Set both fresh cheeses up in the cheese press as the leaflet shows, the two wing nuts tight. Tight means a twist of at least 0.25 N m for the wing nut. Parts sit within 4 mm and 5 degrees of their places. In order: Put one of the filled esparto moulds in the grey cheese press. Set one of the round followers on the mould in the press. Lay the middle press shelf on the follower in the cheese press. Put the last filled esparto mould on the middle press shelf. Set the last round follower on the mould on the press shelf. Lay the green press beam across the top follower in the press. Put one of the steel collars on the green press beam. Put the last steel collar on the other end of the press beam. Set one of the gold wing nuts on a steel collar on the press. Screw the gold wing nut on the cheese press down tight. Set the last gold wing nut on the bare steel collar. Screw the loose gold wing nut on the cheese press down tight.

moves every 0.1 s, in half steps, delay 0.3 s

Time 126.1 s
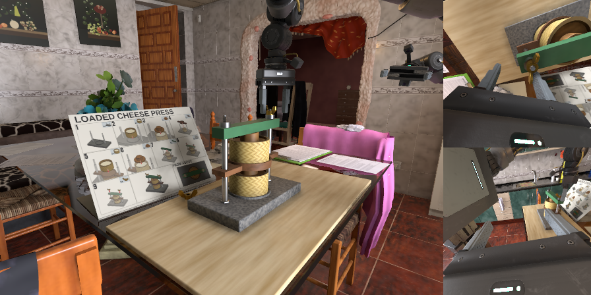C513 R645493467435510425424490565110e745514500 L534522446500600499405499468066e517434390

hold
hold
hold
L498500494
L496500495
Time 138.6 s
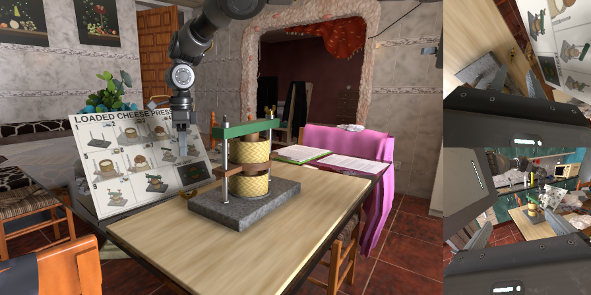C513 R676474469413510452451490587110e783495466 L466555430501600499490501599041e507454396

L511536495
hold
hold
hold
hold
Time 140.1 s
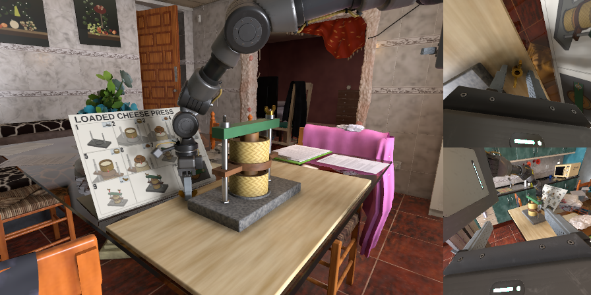C513 R676474468413510452451490587110e783495466 L470582427500600500488500599041e510468403

hold
hold
hold
hold
hold
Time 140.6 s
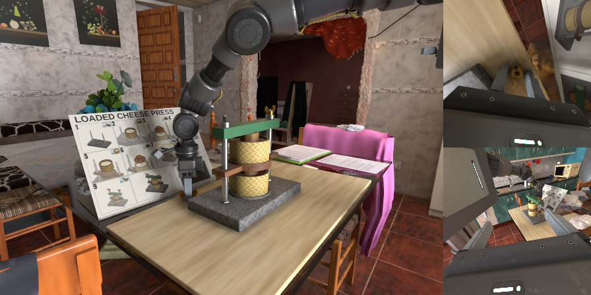C513 R676474468413510452451490587110e783495466 L470582427500600500488500599023e510468403

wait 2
L500492500
L500482500
L499470498
L499462498500498500500
L501452497500488500500
L504444498500478500500
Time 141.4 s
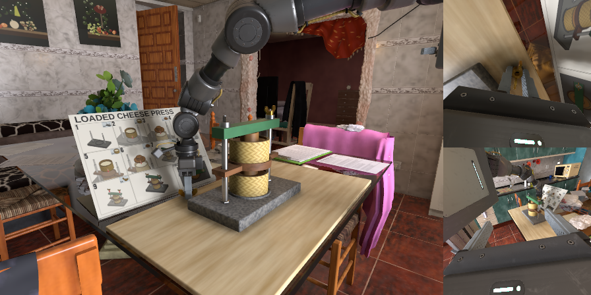C513 R676474469413510452451490587110e783495466 L470580427500600500488500599021e509466402

L506438498500470500500
L507436497500466500500
L510434493499464498500
L511430491499462498500
L513430490500462500500
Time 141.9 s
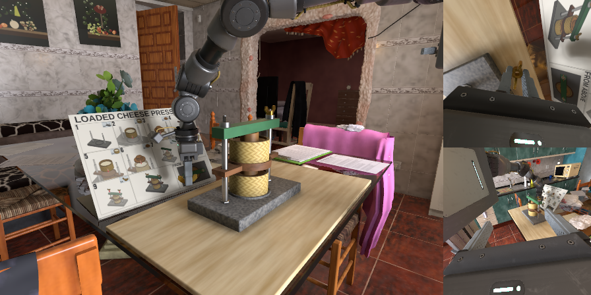C513 R676474468413510452451490587110e783495466 L470567427500600500472500596021e507457393

L516430487500462500500
L520432485499462498500
L521432484499462498500
L523434483499462498500
L525434483500460500500
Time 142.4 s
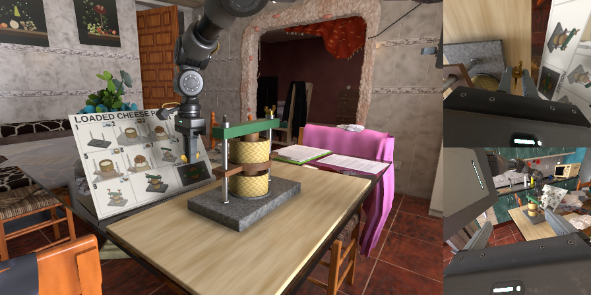C513 R676474468413510452451490587110e783495466 L474550424500600500443500582021e506450380

L528438479500462500500
L530438478500462500500
Re500500500 L533440475499462498500e507486460
Re500500500 L534440477499462498500e506468465
Re500500500 L535442474499462498500e508454468
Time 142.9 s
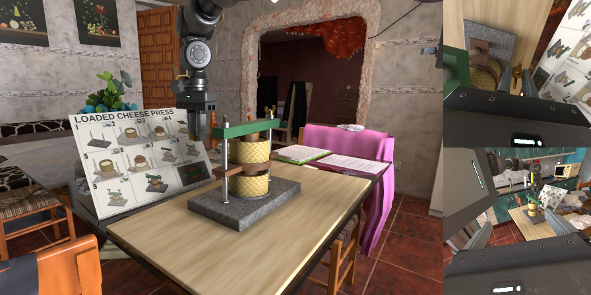C513 R676474468413510452451490587110e783495466 L480534420499600500419499559021e508448368

L534442477499462498500e510450467
L532448478499466498500e510452474
L527456482500472500500e510460478
L515474489500484500500e507474486
hold
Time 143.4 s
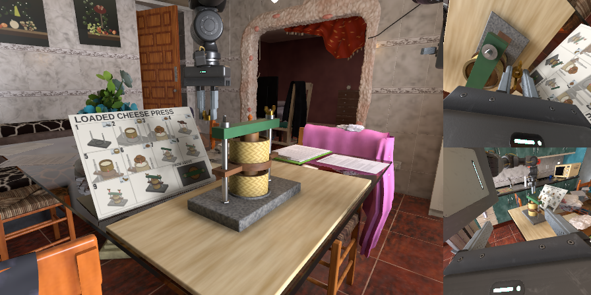C513 R676474468413510452451490587110e783495466 L488519414500600500404500529021e510438359

L500500500499498498500
hold
hold
L510502487
L519502474e511472476
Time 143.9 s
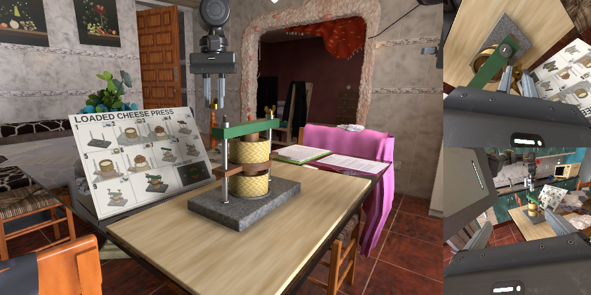C513 R676474468413510452451490587110e783496466 L491514412500600500402500519021e511435357

L523504468e515462469
L522502471e516456476
L518502477502502499500e514468481
L514502483e512474482
L510502487e509480490
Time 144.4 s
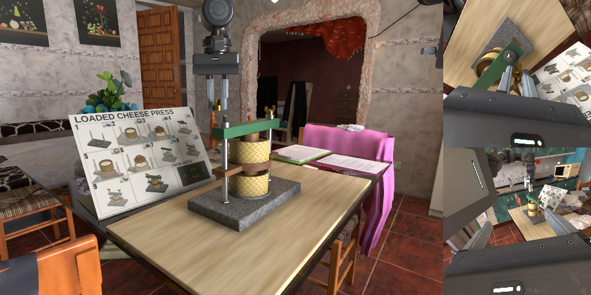C513 R676474468413510452451490587110e783495466 L494515408500600500402500519021e513429353

L509502490e507482495
L504502494
L503504497
L500506500
L500508500
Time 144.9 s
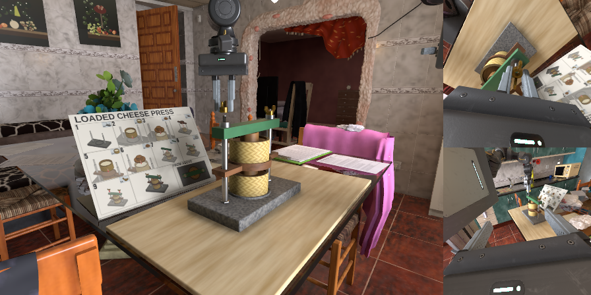C513 R676474468413510452451490587110e783495466 L497516404500600500402500520021e515424350

L500510500
L500512500
L500512500
L500514500
L500512500
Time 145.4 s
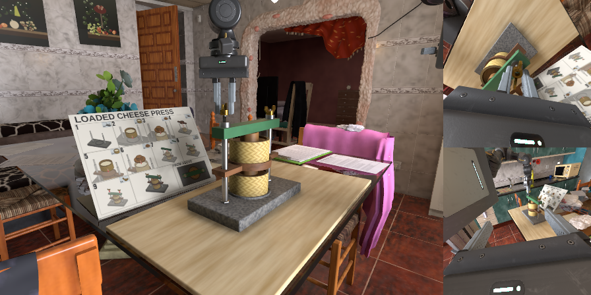C513 R676474468413510452451490587110e783495466 L497518404500600500402500520021e515424351

L500510500
hold
hold
hold
L500506500500546500500
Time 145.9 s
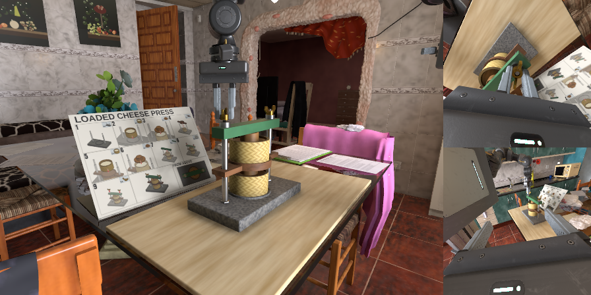C513 R676474468413510452451490587110e783495466 L497520404500600500402500520021e515425352

L500506500500592500500
L500506500500618500500
L500506500500620500500
L500506500500620500500e500496504
L500506500500622500500
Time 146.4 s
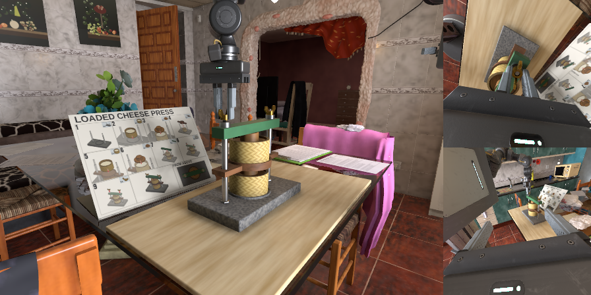C513 R676474468413510452451490587110e783495466 L497520404500600500423500563021e515423352

L498506501500622500500
L498506501500622500500
L498506501500622500500
L499506503500614500540e500494504
L499506503500576500540
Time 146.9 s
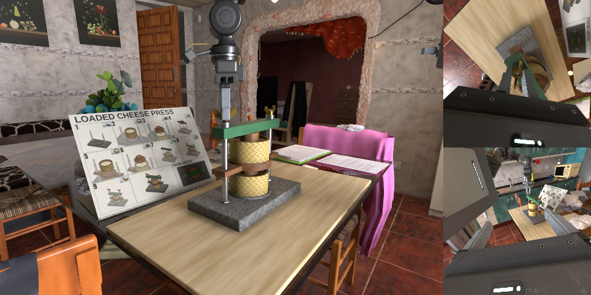C513 R676474468413510452451490587110e783495466 L497520404500600500514500599021e515421354

L499506503500534500540
L499504503500508500540
L500500500501502502527
L502498499
L501498497
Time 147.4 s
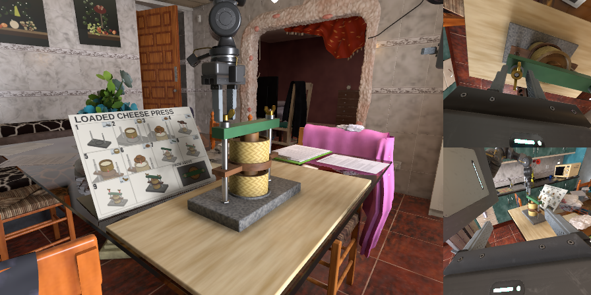C513 R676474468413510452451490587110e783495466 L497521404500600500563500577053e515420355

L490496487
L483496475500498500500
L495496463499490498500
L516498456500482500500
L519500453500476500500
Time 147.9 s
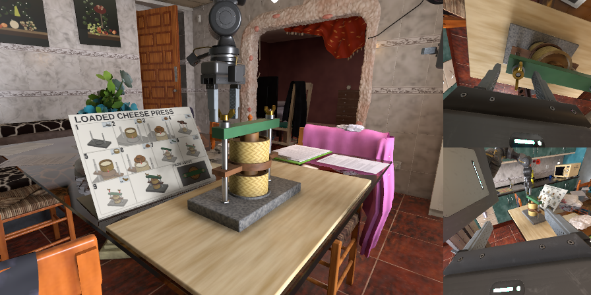C513 R676474469413510452451490587110e783495466 L496521402499600500563500577066e516419353

L506500454500476500500
L487500464500476500500
L473500473500476500500
L460500489500476500500
L458500503500476500500
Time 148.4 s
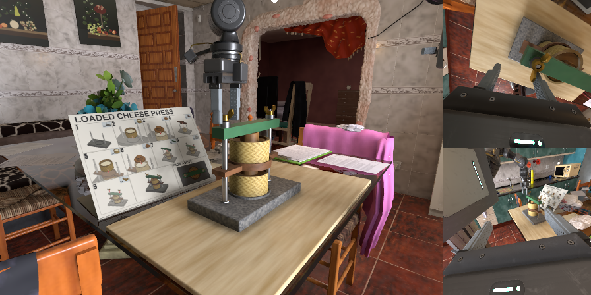C513 R676474468413510452451490587110e783495466 L497521392500600500548500588066e520415347

L463500520500476500500
L472502532500474500500
L490502537500474500500
L508502538500476500500
L530500533501476502500
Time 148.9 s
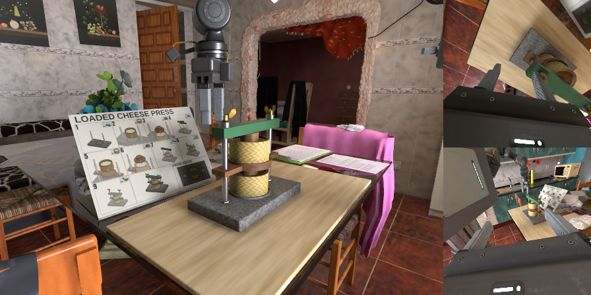C513 R676474468413510452451490587110e783495466 L489521392500600500529500596066e518417349

L544500527501476502500
L556500513500476500500e502504490
L558500499500476500500e507502482
L556500484499476498500
L545498472500476500500
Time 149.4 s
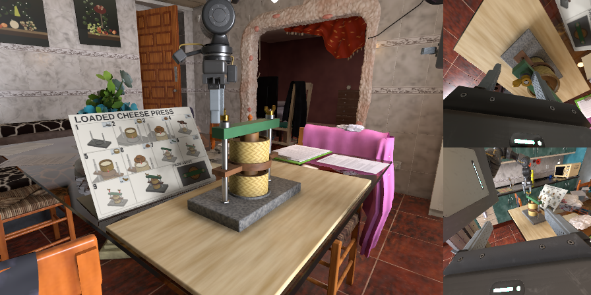C513 R676474468413510452451490587110e783495466 L495521399499600500508500600066e517420351

L525498463500476500500
L507500460500476500500
L489502464499478498500
L472500471499478498500
L462500482500476500500
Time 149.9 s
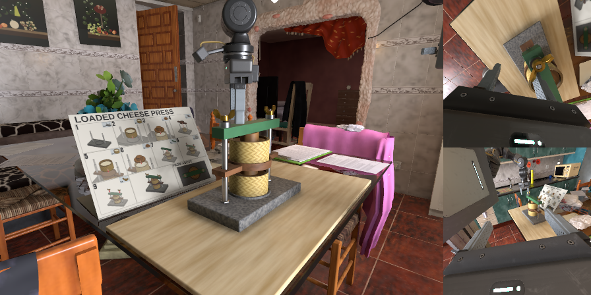C513 R676474469413510452451490587110e783496466 L504521393499600500487500599066e520417345

L457500497500474500500
L462502514500474500500
L471502528500476500500
L491502539500476500500
L506500545501476502500
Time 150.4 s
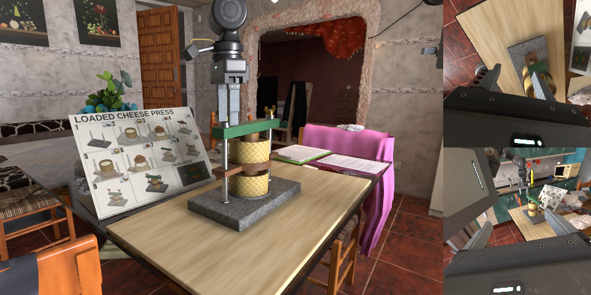C513 R676474468413510452451490587110e783496466 L497521390500600500467500595066e520418345

L526500545501476502500
L541500539500476500500
L552500530500476500500
L557500517500478500500
L551500497500478500500e503504488
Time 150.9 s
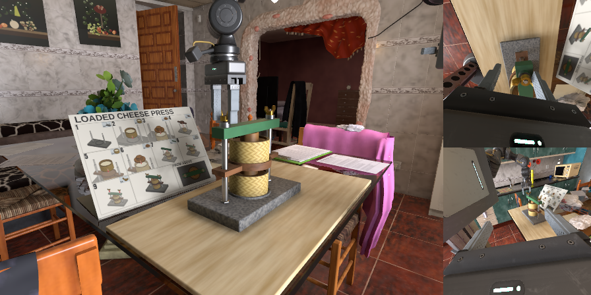C513 R676474468413510452451490587110e783496466 L499521399500600500448500585066e517421349

L540500483500478500500
L523500483499484498500
hold
hold
hold
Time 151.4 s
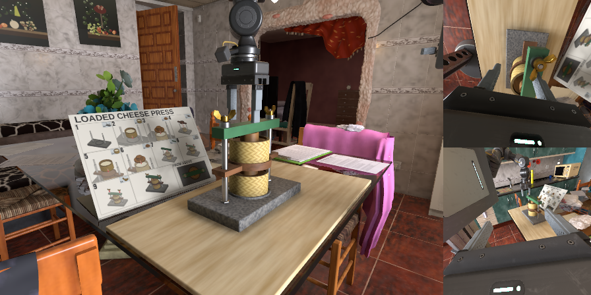C513 R676474469413510452451490587110e783496466 L509521400500600500433500575066e517422348

L499500483500492500500
L496500467500482500500
L486500458500476500500
L475500463500474500500
L464500476500474500500
